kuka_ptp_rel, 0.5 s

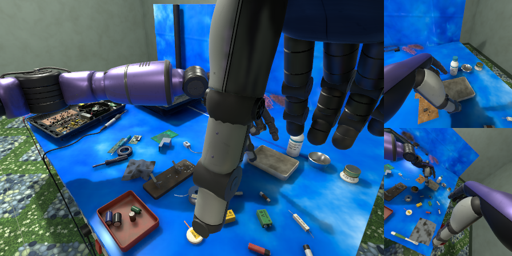R joints 132 47 -78 118 88 -98 70, 673 -255 366, 0 0 -100, 100 0 0, 168, tips 26 -19 216, 37 182 218, 7 183 219, -22 184 213, -49 181 180. L joints 99 12 -85 55 77 -42 59, 1103 -61 70, 1 -59 -81, -100 -2 0, 95, tips 26 1 218, 26 -165 219, 11 -76 129, -17 -69 114, -38 -69 103. Torso joints 209. Camera 480 -330 516, 60 62 -51, 71 -70 -1

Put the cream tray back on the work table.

R: PTP_REL {A1 0.03, A2 -0.02, A3 0.01, A4 -0.07, A5 0.02, A6 -0.02, A7 -0.05}
L: PTP_REL {A1 5.17, A2 3.93, A3 0.83, A4 7.77, A5 0.12, A6 -5.38, A7 4.80}
L: GRIP(94.8)
L: SET_ring({ring_x 0.2, ring_y -0.5, ring_z 1.1})
